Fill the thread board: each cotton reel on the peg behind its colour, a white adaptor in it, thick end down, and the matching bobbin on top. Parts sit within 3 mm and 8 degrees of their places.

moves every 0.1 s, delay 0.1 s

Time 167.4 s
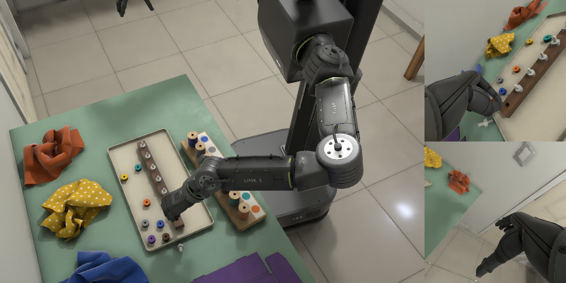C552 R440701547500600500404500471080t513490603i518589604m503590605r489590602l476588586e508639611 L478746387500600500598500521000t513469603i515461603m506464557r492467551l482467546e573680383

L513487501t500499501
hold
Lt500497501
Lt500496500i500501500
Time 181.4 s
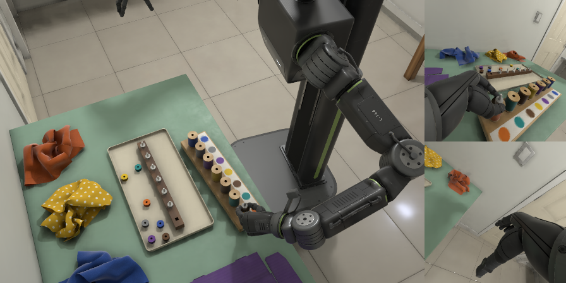C552 R440701547500600500404500471080t513490603i518589604m503590605r489590602l476588586e508639611 L524742388477561576596500529009t513476604i513447605m506462553r492465547l482465543e619704399

L497477502492500498500m500501506r500501505
L491471504486500496500i500493500m499500505l500502505
L475473507481500495500m499500505l500501503
L459482510479500494500m500500504
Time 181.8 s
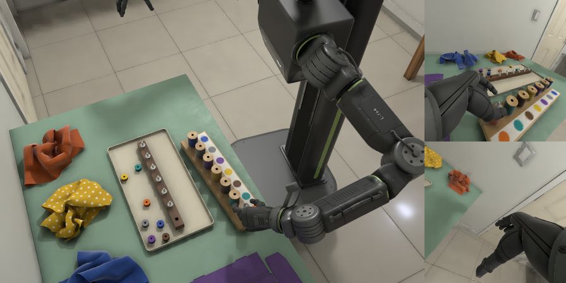C552 R440701547500600500404500471080t513490603i518589604m503590605r489590602l476588586e508639611 L522735388480569569596500528021t512484604i512437605m505463558r492466551l482467547e619699397

L446493513478500494500r500500502l501500501
L441502514478499494500m500500502l501500501
L440507514478499495500m500500501l501500501
L440511515478499495500r500500502l500500501
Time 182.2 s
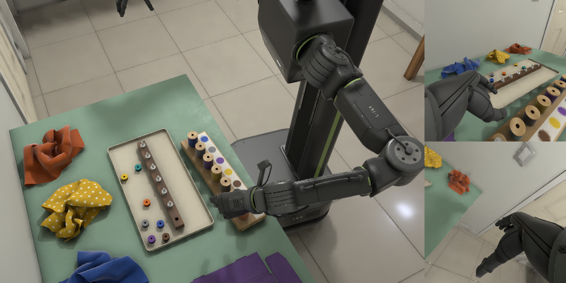C552 R440701547500600500404500471080t513490603i518589604m503590605r489590602l476588586e508639611 L505733391486586550596499529022t512485604i513437605m505463562r492466553l482467548e604689388

L441515515478500495500l500500502
L442518514478500494500
L448519513478499494500r500500501e430479494
L455519512478499494500e432480500
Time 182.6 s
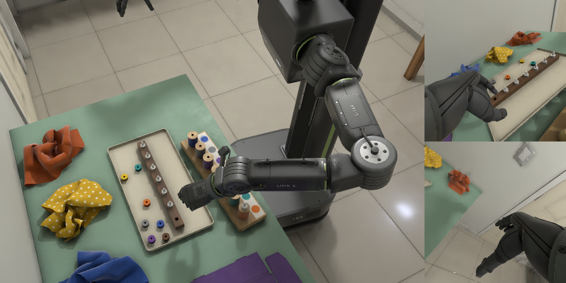C552 R440701547500600500404500471080t513490603i518589604m503590605r489590602l476588586e508639611 L485739395493596527596499529022t512485604i513437605m505463562r492466555l482467550e581681383

L466518509479499495500
L477517506481499496500
L488513503486499497500
L495510501
